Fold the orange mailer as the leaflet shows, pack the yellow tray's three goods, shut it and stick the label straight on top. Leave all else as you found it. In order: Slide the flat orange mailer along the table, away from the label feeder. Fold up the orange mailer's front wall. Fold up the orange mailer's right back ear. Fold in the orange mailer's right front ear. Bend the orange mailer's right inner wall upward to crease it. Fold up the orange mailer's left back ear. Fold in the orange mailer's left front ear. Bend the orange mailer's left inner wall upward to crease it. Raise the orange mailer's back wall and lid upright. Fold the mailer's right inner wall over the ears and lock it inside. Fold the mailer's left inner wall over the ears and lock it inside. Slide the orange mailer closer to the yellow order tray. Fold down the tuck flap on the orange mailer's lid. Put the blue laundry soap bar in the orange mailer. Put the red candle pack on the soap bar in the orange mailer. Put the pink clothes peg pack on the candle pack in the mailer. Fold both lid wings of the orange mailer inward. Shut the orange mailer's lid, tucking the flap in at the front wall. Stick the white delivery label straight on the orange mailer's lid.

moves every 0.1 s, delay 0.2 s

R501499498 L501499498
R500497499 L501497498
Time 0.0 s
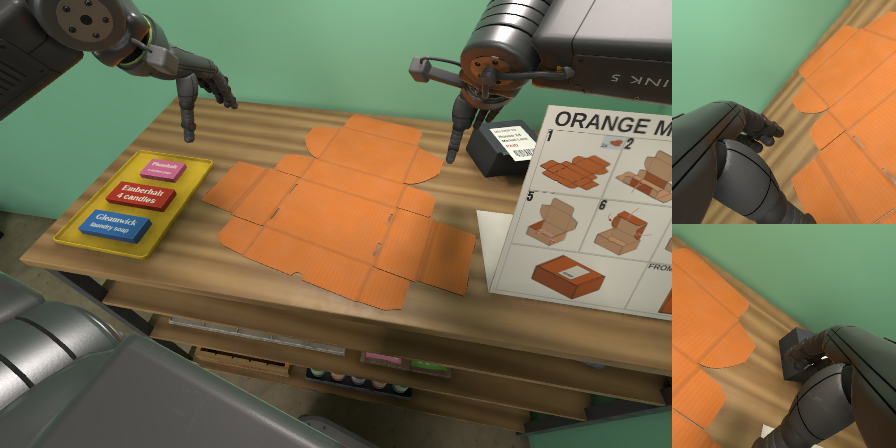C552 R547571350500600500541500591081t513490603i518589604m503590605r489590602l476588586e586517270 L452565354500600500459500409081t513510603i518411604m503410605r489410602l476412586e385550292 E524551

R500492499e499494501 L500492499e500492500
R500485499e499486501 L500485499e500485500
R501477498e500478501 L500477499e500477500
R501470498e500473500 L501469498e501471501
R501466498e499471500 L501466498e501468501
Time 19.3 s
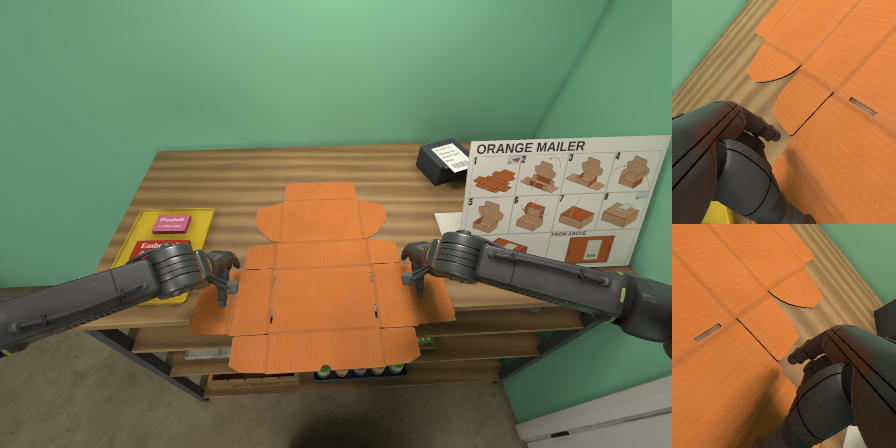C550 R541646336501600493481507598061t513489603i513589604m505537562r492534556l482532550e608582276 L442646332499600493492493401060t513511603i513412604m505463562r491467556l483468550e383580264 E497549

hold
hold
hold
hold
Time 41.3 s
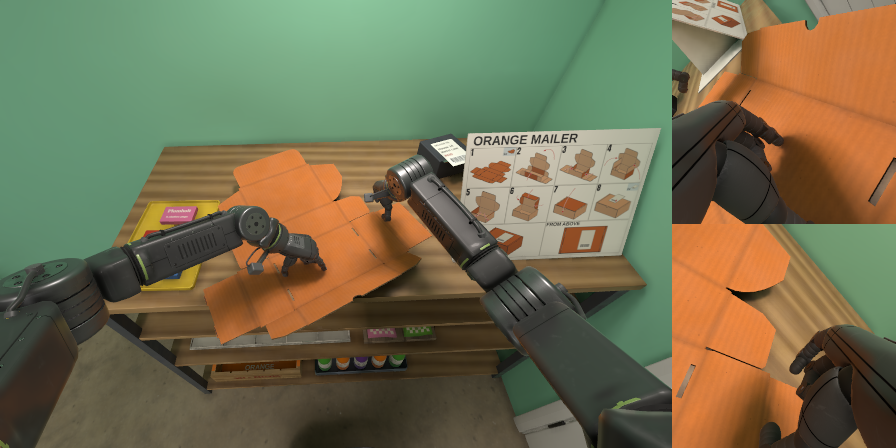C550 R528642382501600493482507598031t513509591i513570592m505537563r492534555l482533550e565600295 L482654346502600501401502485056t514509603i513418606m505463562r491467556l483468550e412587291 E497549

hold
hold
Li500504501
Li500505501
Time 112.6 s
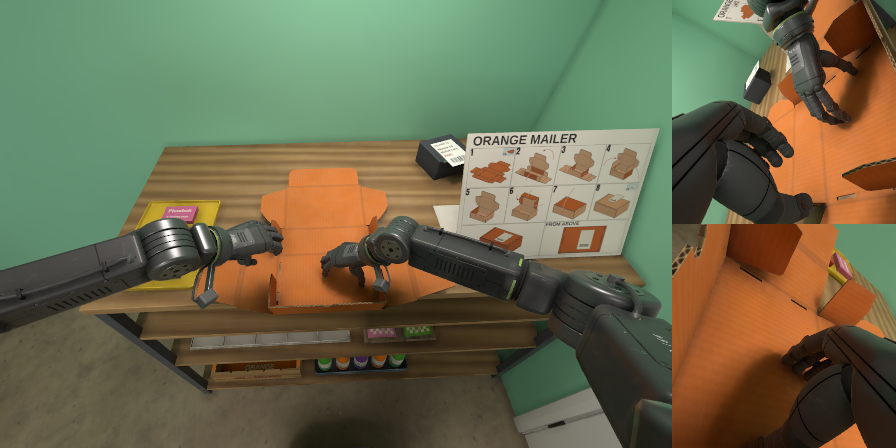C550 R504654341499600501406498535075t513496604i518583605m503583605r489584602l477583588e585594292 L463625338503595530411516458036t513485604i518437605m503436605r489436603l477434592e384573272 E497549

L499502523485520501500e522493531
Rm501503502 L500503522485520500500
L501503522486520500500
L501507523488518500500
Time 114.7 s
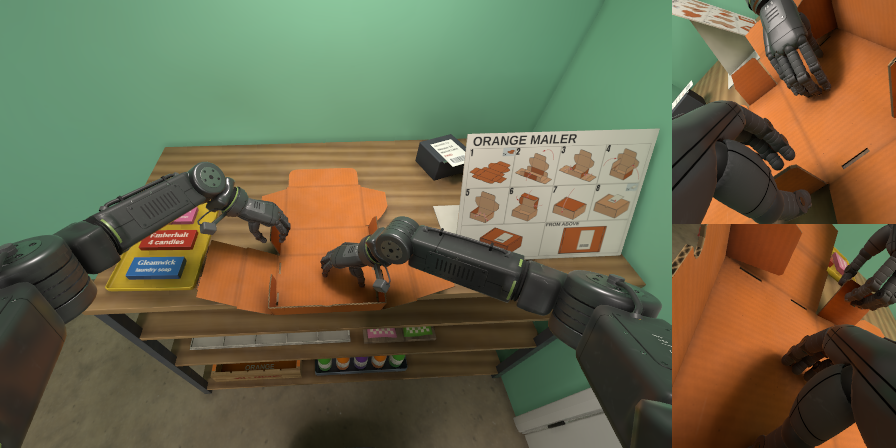C550 R504654341499600501406498535075t512495605i518583605m503583605r489584602l477583588e585594291 L462641360507600501401507492026t513480604i518442605m503442605r489443603l476439592e411579294 E497549

Lt500496500i500504500m500505500r500506500l501505500
Rt498499499 Lt500496500i500504500m500505500r500506500l501506500
Lt500496500i500504500m500505500r500506499l500506500
Lt500496500i500505500m500505500r500506499l500505500
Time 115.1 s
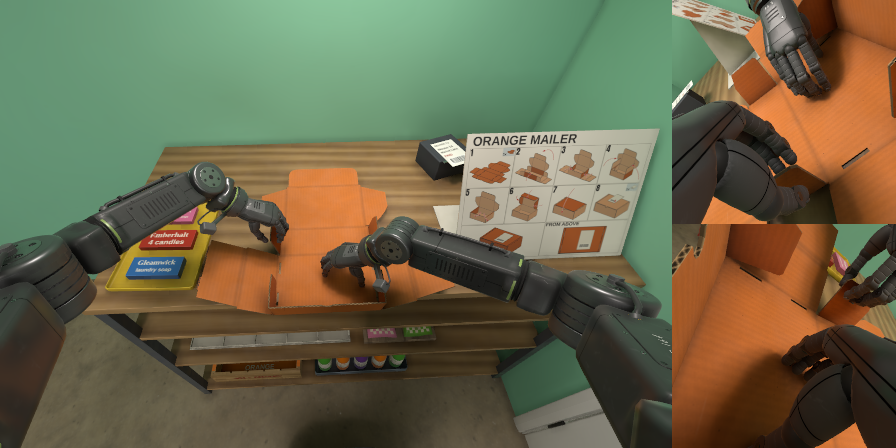C550 R504654341499600501406498535075t512495604i518583605m503583605r489584602l477583588e585594291 L462641360507600501401507492016t513476604i518447605m503448605r489450603l477446592e410579294 E497549

Lt500496500i500505500m500505500r500506500l500505500
Lt500496500i500505500m500505500r500504500l500506500
Lt500495500i500505500m500505500l500505500
Lt499500500i500505500m500504500
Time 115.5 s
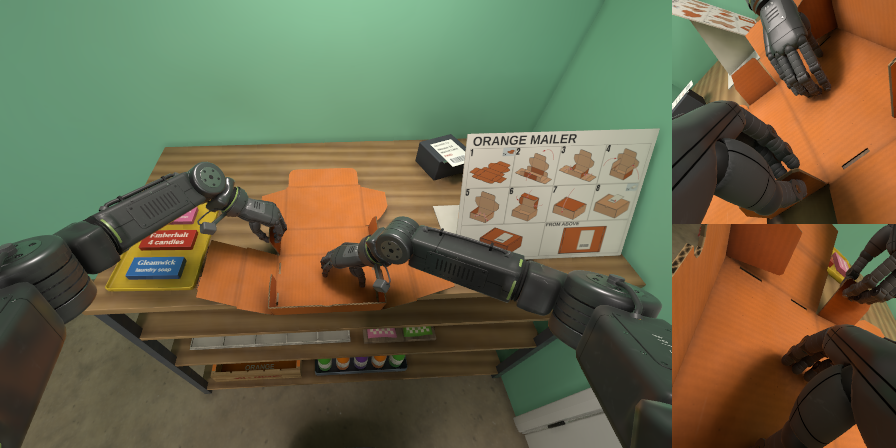C550 R504654341498600501406498535076t512495604i518583605m504584605r489584602l477583588e585594291 L462641360507600501401507492006t513472605i518452605m503454605r489457603l477453592e410579294 E497549

Lt500496499m500501500l500503500
Rt498500500 Lt502482493i499507496m500504497r501503499l500503500
Lt504470485i499513492m501507495r501504498
Rm501501502 Lt505466480i499515491m501510494r501506497
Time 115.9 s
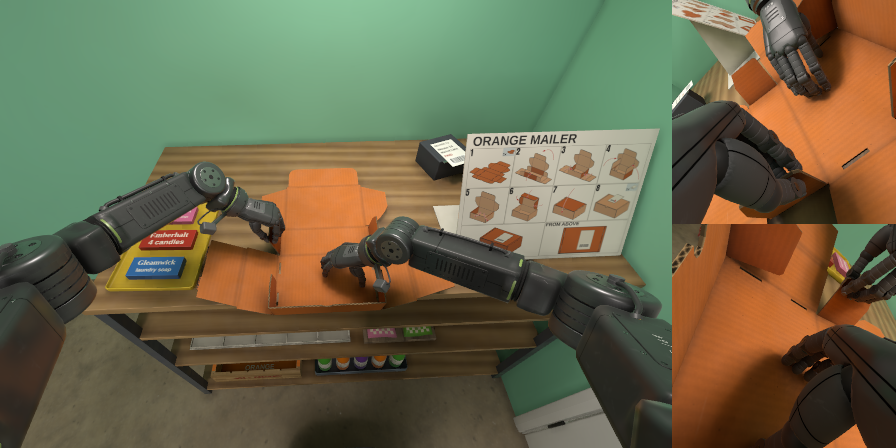C550 R504654341499600501406498535076t512495604i518583605m504584605r489584602l477583588e585594291 L462641360507600501401507492000t513470604i518457605m503457606r489457603l476457592e410579294 E497549

L501500497t505468481l501503499
L504500491502500500500t505468482l502504499e490497495
Rt498501501m500501502 L507501484504499500500e482496491
L509502479505498501500i500514493e478497487
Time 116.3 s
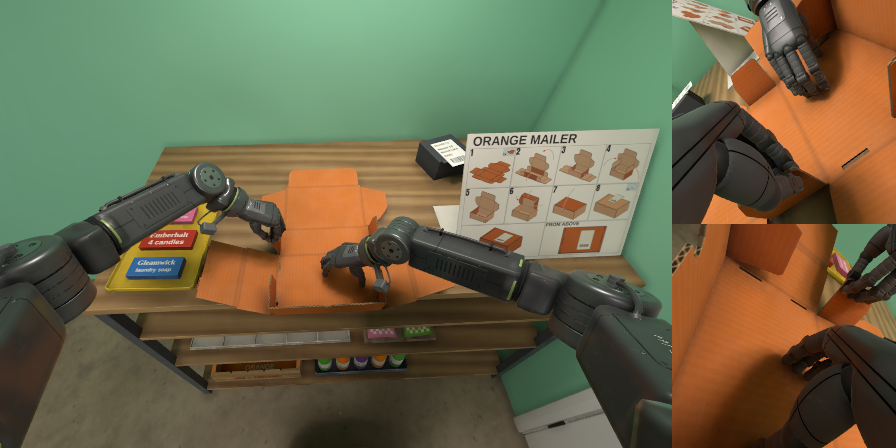C550 R504654341498600501406498535076t513495604i518583605m504584605r489584602l477583588e585594291 L462641359507600502401507492000t512468604i516458604m502457605r489457602l476458592e410579294 E497549

Rt498502501 L509505476505497501500i500513493l501503499e478499485
L509509475505496500500
L508513476505493500500
L508517478505488500500
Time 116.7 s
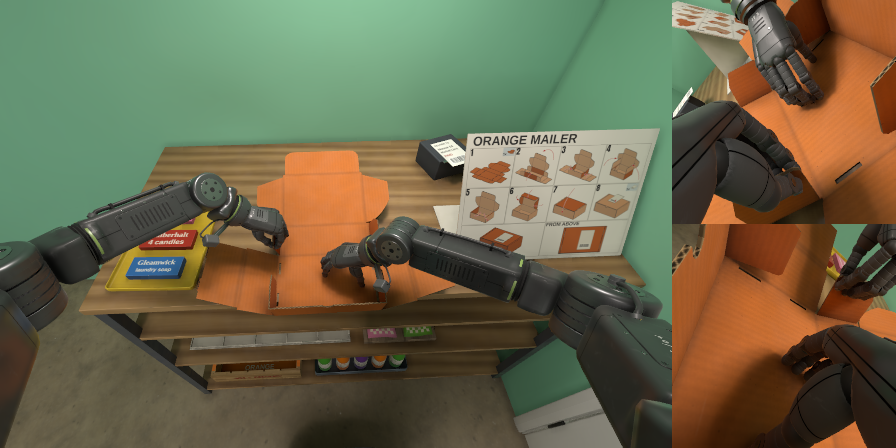C550 R504654341498600501406498535075t512496605i518583605m504583605r489584602l477583588e585594291 L465641354506599509401506491000t511468604i517459603m502458604r489457602l477457593e403578290 E497549

Rt499501500 L509520480504484501500t508467481i499512494m502508496r501504498l500504498
L509523483503481500500
L509525486501480499500
Rt500500499m500500501 L508526489500482498500
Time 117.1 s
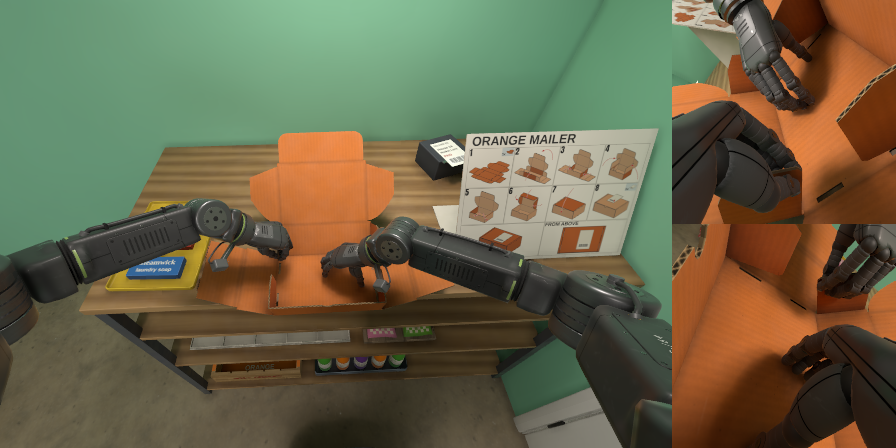C550 R504654341498600501406498535075t512496605i518583605m503584606r489584602l477583588e585594292 L468645348502598517403506478000t509468604i519459604m505458604r489457602l477456593e397578287 E497549

L506526493499485498500t510468481l498506498e503508499
L503524496
Rm500499501 L500521498498494499500
Rt501500500 Lt509470482i496515491
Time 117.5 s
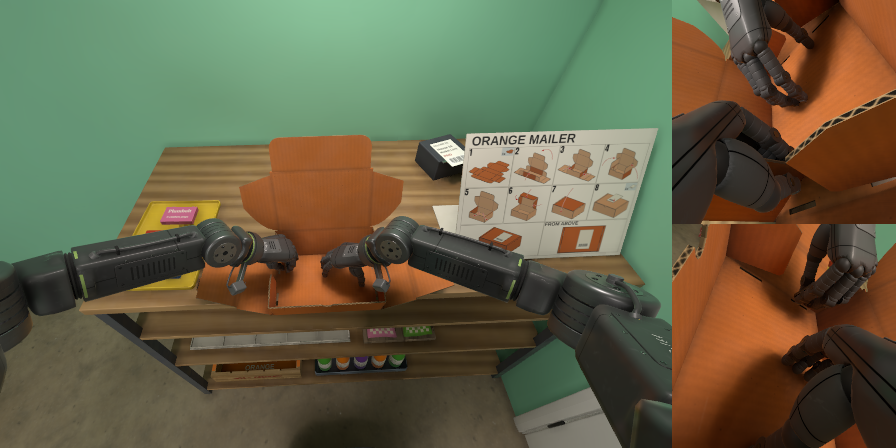C550 R504654341499600501406498535075t512496604i518583605m503584605r489584602l477583588e585594292 L470651346500598519408507462000t511467603i520457605m506457605r490457602l477457592e398579286 E497549

hold
hold
hold
R503488499t501507501i500494501m500495501r500495500l500497501 L497507500
R505467499m500494501 Lt509471483i498517491m498510494
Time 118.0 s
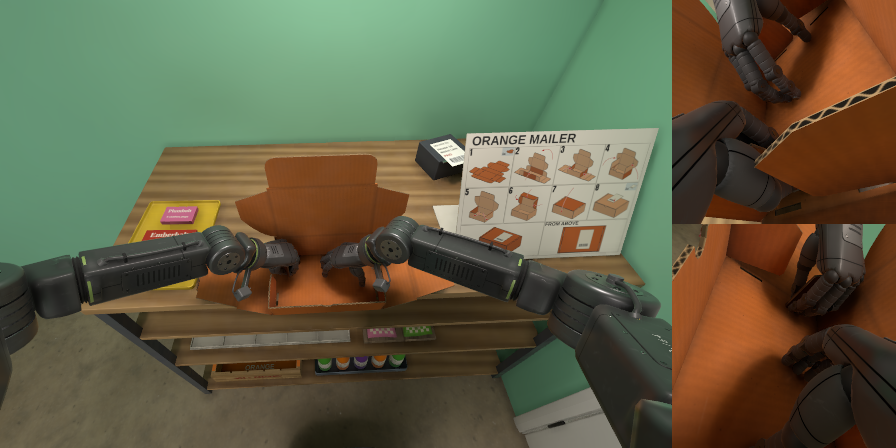C550 R503654341499600501406498534075t512496604i518583605m503584605r489584602l477583588e584594292 L471653345500598519408508461000t512466603i518456604m506457605r490457601l477458592e398580286 E497549

R505446500t501507500i500494500m501494500r500495500l500498501e516475507
R507436500t500504500i500497500m500496500r500495500l500496502 L497507499t505469482m498509495r501503499l500502499
R519441498501501501500i500497500m500496500
R535452497501502504500t500513500i500494500m500496500
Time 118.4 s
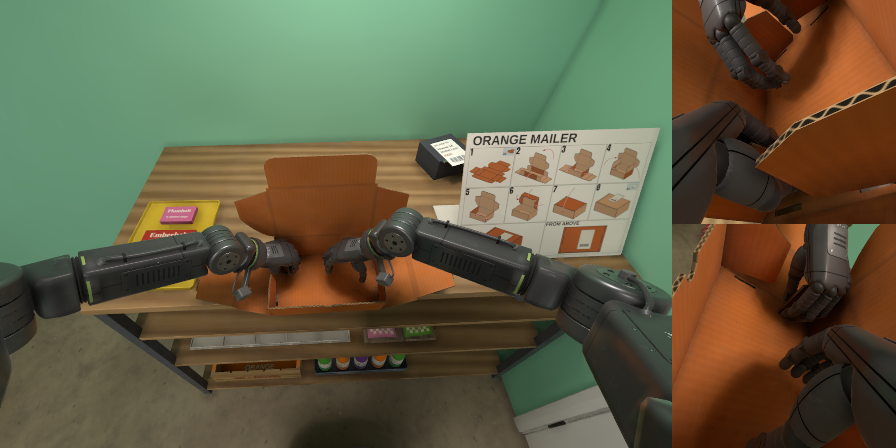C550 R505644340500600500406500535062t513503605i518576606m503579605r490578602l477581589e589588293 L471653345500598518408508461000t513466603i518456604m507457604r490458601l477458592e398580285 E497549

R552469495502504506500t500501500i500499500m500499500
R566484494503505508500t500498500m500499500
R573494492504505509500
R576499492504505509500
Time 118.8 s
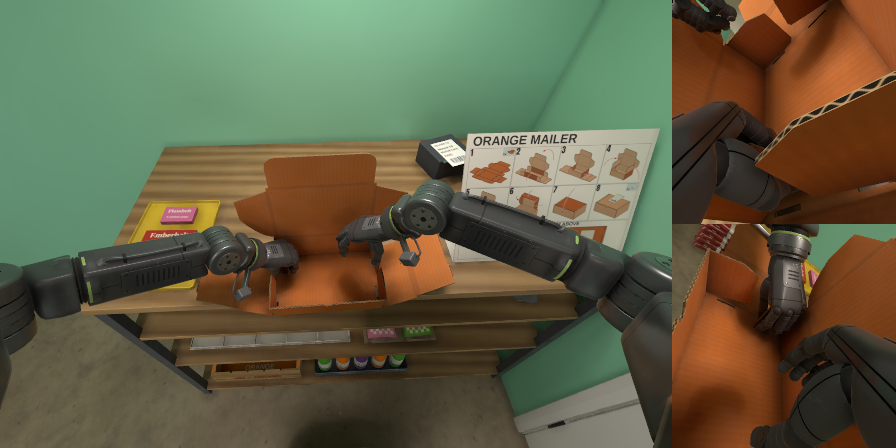C550 R517629339496600502407495537053t513509605i518573606m503575606r490575602l477577591e602582286 L471654345501598518408508460000t511466603i517456604m503457604r490457602l477458592e398580285 E497549

R576501492504505509500
R576501493504506508500
R576501493504506508500
R575502493504506509500
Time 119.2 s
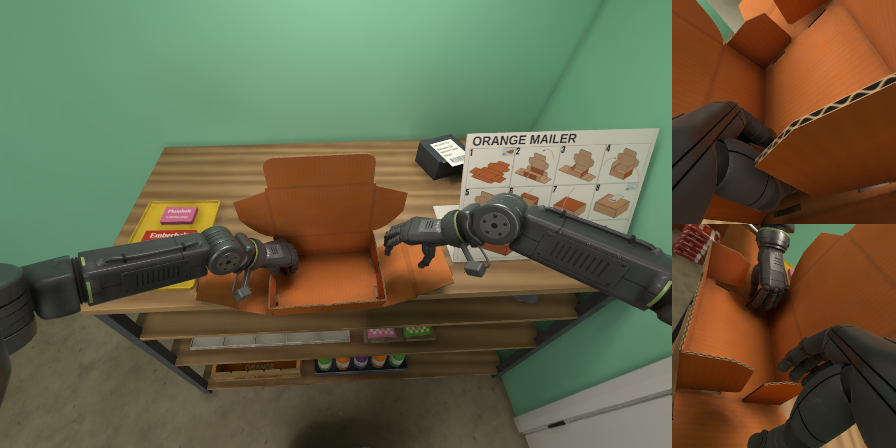C550 R540628337485599508411483541058t512504605i518575606m503575606r490575602l477577591e617575269 L471654345501598518409508460000t511466603i517456604m503457604r490457602l476458592e398580286 E497549

R572507492504506509500
R565516491504506509500
R549531491505505508500 Lm501510495l500501500
R532544491504504507500e499513491
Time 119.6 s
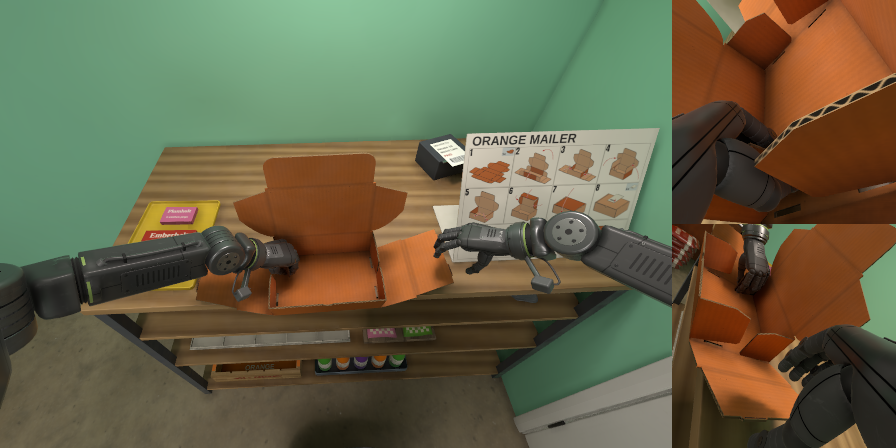C550 R564630335476596513416473546058t512504605i518575606m503575606r490575602l477576591e623568256 L470654345500598518409508460000t511466603i517456604m503457604r490457602l476458592e398580286 E497549

R516552493504503505500e493528496
R505553495503502504500e488538498
R495549498e484544497 Lm503511494l500502500
R487542499501501501500e483542497
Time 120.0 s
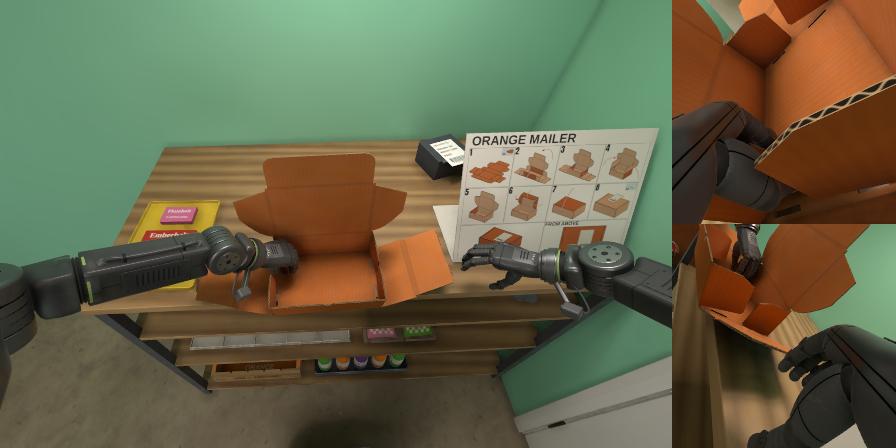C550 R575643332469593519421464549058t512504605i518575606m503575606r490575602l477576591e622575253 L470653345501598518409508460000t511466603i517456604m501457604r490457602l476458592e398580286 E497549

R477528499
R470513499
R468496501499499498500 Lm501510495r500503499l499501499
R470483503498498496500
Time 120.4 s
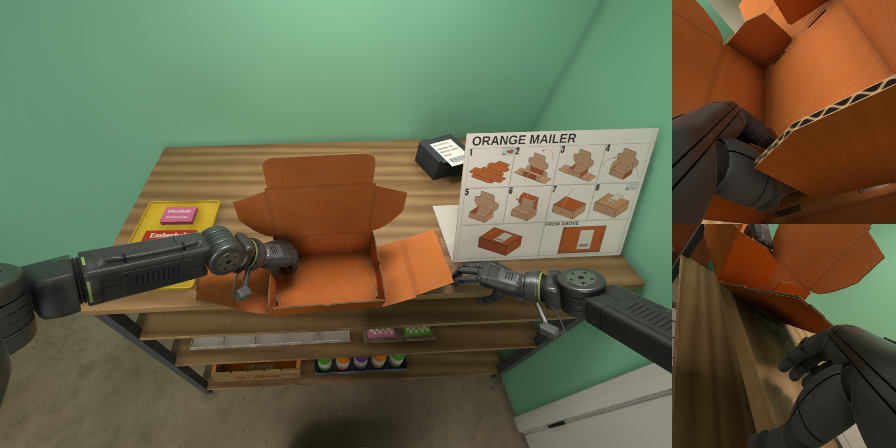C550 R571656332467592520422462549058t512504605i518575606m503575606r490575602l477576591e617586253 L470653345501598518409508460000t511466603i517456604m503457604r490457602l476458592e398580286 E497549

R473475505497497495500
R475472506497497494500
R475471506497497494500
R475471506497497494500
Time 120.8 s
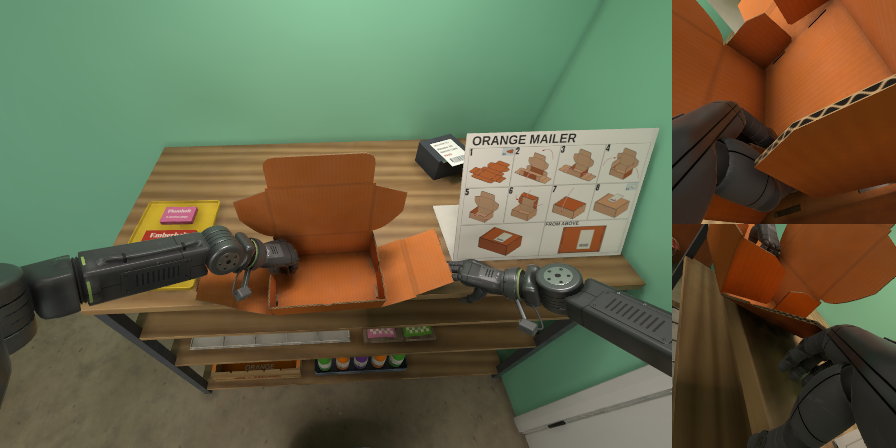C550 R562651333471594517419466548058t512504605i518575606m503575606r490575602l477576591e618582257 L471653345501598518409508460000t511466603i517456604m502457604r490457602l475458592e398580286 E497549

R474471505498496496500
R474472504498495498500
R474473503499494499500 Lm502511494l500502500
R473474503500494500500
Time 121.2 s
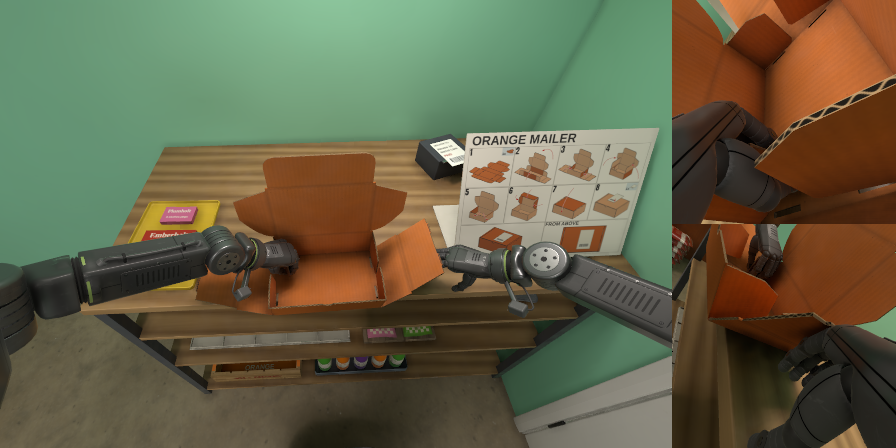C550 R554642335476596514415472546058t512504605i518575606m503575606r490575602l477576591e619578261 L471653345501598518409508460000t511466603i517456604m502457604r490457602l475458592e398580286 E497549

R471475503500493500500
R470477503500493500500e493499517
R468480503500493499500
R467483503499492499500m500500499
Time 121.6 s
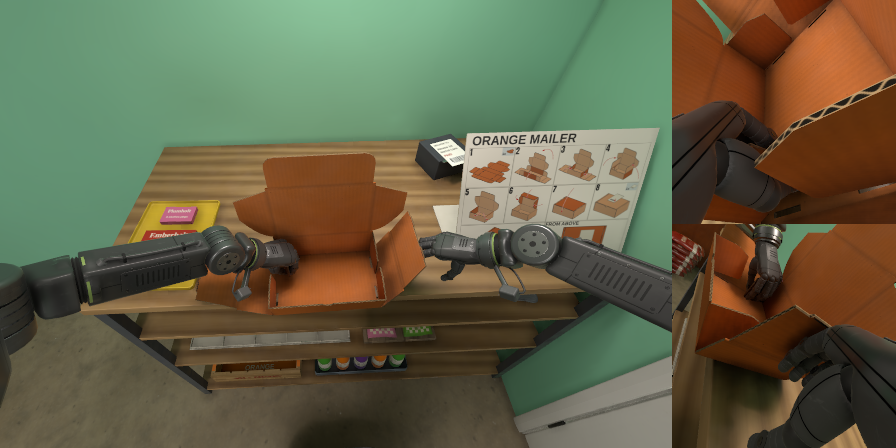C550 R546634335475596511412473540057t512504605i518575606m503574606r490575602l477576591e617577266 L471653345501598518409508460000t511466603i517456604m502457604r490457602l476458592e398580286 E497549

R465485503500492499500
R464489502499491499500
R463494503499490499500
R463501503499488498500
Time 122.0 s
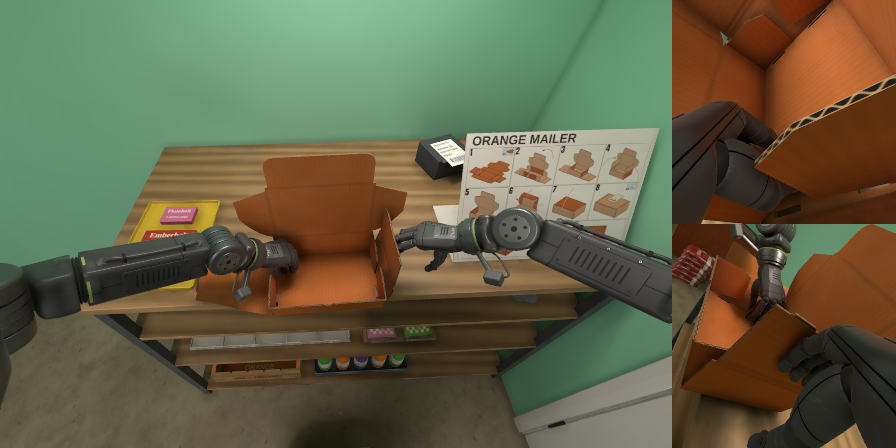C550 R535628336475597509409474532057t512504605i518574606m503574605r490575602l477576591e613579273 L471654345501598518409508460000t511466603i517456604m502457604r490457602l476458592e398580286 E497549

R466509504500486497500
R469518504500485497500i500506500
R474526503500485496500i500509499
R480531503499486495500i500509499
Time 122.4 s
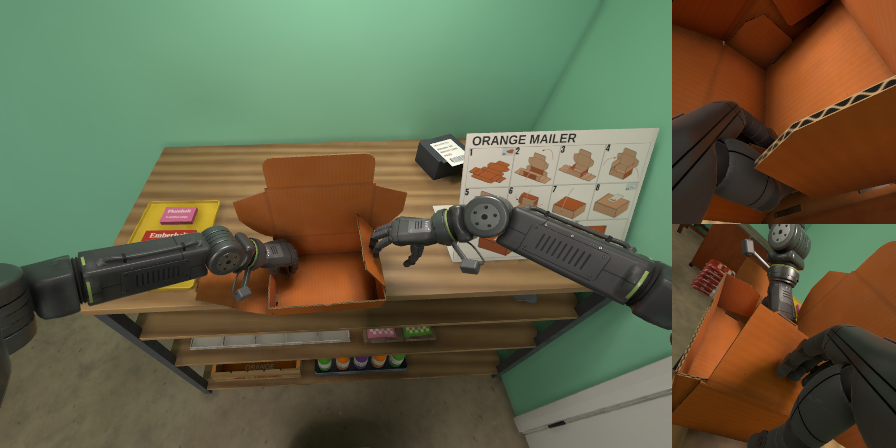C550 R524629338477597505405476520054t512504605i517568606m503574605r490575602l477576591e605583281 L470654345500598518409508460000t511466603i517456604m502457604r490457602l476458592e398580286 E497549

R485534502499486493500i500510499
R488532502500487492500m500501501
R492525500500491493500i500499500e483504513
Ri500496501
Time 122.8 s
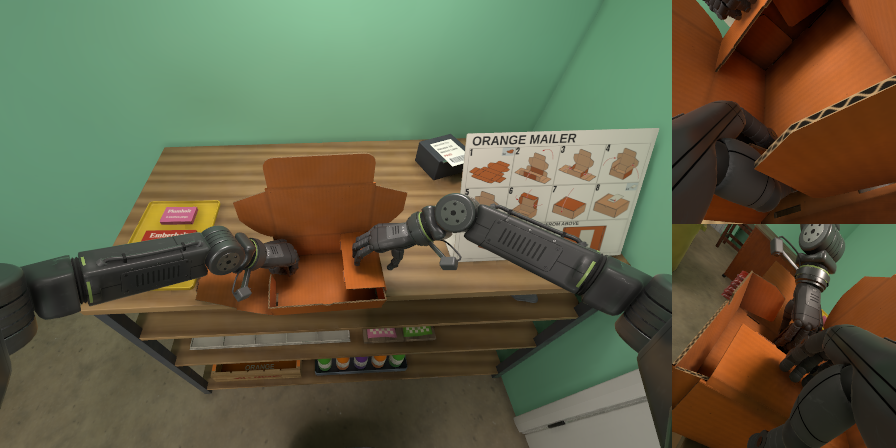C550 R518637339481598501402481504059t512504605i517578605m503573603r490575602l477576591e597588287 L471654345501598518409508460000t511466603i517456604m502457604r490457602l476458592e398580286 E497549

Rm501502505
Ri500496501m501501506
Rm501499505
R501515499i501495500m501496505
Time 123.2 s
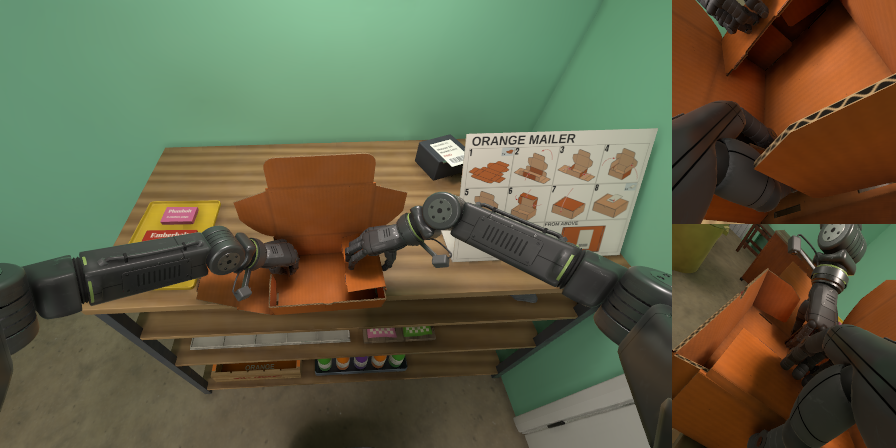C550 R517639340483598501402483498061t512504605i517578605m503577603r490575602l477576591e596588289 L471654346501598518409508460000t511466603i517456604m502457604r490457602l476458592e398580287 E497549

Ri501494500
Rm500491503
R501511499i501493501m500488502 L497505500
R501507499i501493501m500486501 L497503500
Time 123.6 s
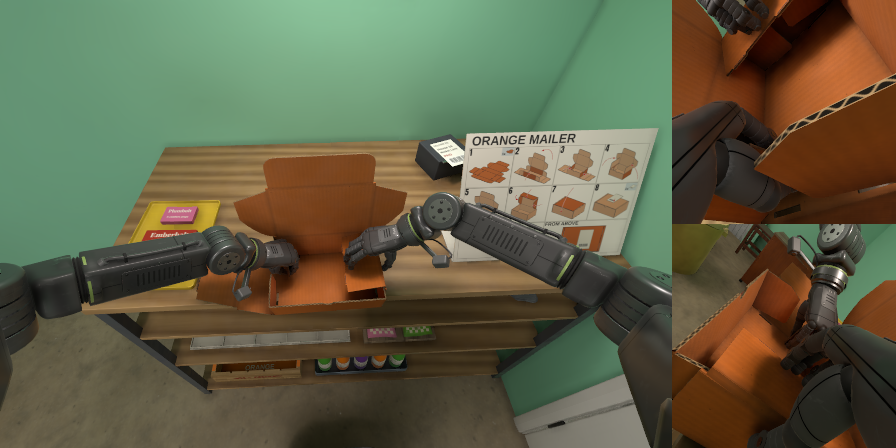C550 R517639340482598501402482498064t512504605i517577605m504584606r490575602l477576591e596588289 L471654346501598518409508460000t511466603i517456604m502457604r490457602l476458592e398580287 E497549

R501503499i501492501m500485501 L497501500t507470483m502512494r500502499l499501499
R502499499m500484500 L498499500
R502498499i501493501m500483500 L498498500
Rm500483499 Lm501510495l500503499
R503503498m499483498
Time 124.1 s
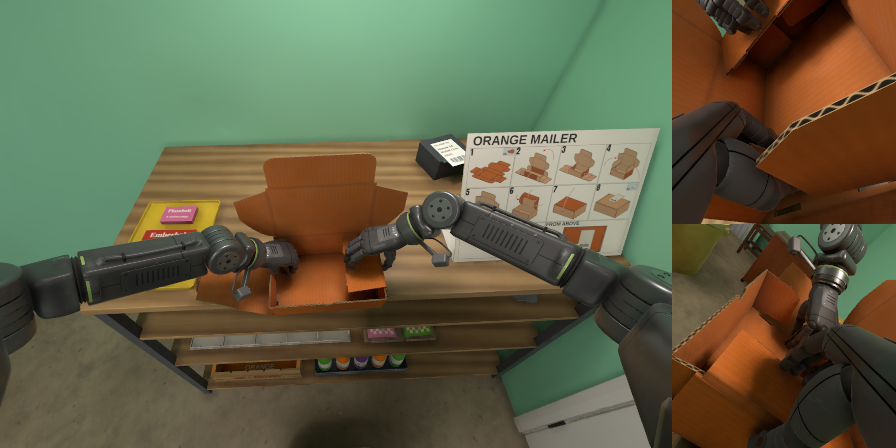C550 R517638339484599500401484498061t512503605i518574605m504580607r490575602l477576591e596587288 L471653345500598518408508460000t511466603i517456605m504457605r489457602l475457592e398579285 E497549

R503507498m499484497 Lm499509496
R503510498t500502500 L499501499m497505498
R504513498i499499500m500486497 Lt506471483m498507497
R504515499i499500500 Lm501512493r500504498l501504499
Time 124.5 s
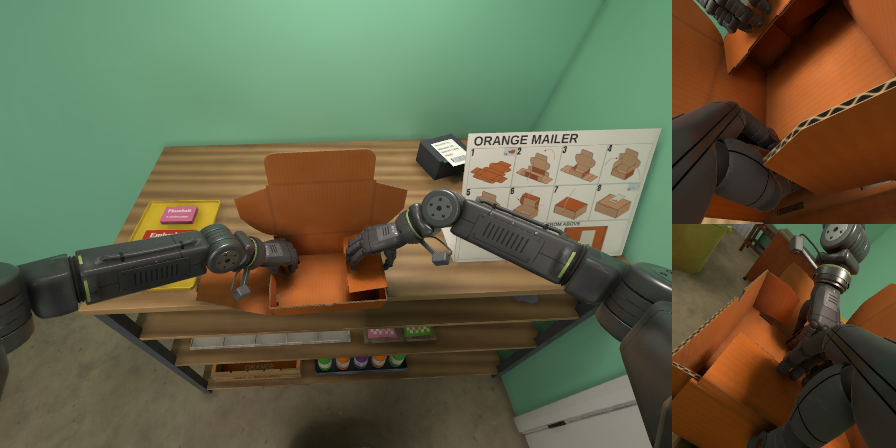C550 R517638338485599500401485498058t512503605i518571606m503575606r490575602l477576591e596587288 L471653345500598517409507460000t512466603i517456605m504456605r489456602l475457592e398579285 E497549

R504517499t501503500i500501500
R504517499
Lm500510495r501503499
R504515498499500496500i500499500m501485499
